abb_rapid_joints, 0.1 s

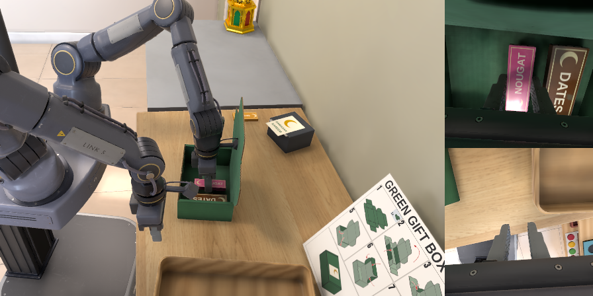R joints 32 19 28 120 -42 44 21, 389 -270 121, 9 1 -100, 7 -100 0, 24. L joints -13 61 19 89 -53 49 68, 490 -14 29, 9 1 -100, 6 -100 0, 32. Torso joints 469. Base. Camera 507 -795 842, 1 76 -65, 99 6 9
T_ROB_R: MoveAbsJ [31.9,18.9,28.4,120.4,-42.2,43.7,21.2], vmax, fine, tool0;
T_ROB_R: g_MoveTo 24.0;
T_ROB_L: MoveAbsJ [-13.0,60.9,18.9,89.1,-52.9,49.5,67.6], vmax, fine, tool0;
T_ROB_L: g_MoveTo 32.3;
Set_torso [468.8];
Set_base [0.0,0.0,0.0];

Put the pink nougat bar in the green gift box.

T_ROB_R: MoveAbsJ [31.9,18.9,28.4,120.4,-42.3,43.6,21.2], vmax, fine, tool0;
T_ROB_L: MoveAbsJ [-12.7,62.2,18.6,89.0,-54.2,48.3,68.6], vmax, fine, tool0;
T_ROB_L: g_MoveTo 27.3;
Set_base [-0.1,-0.1,0.0];
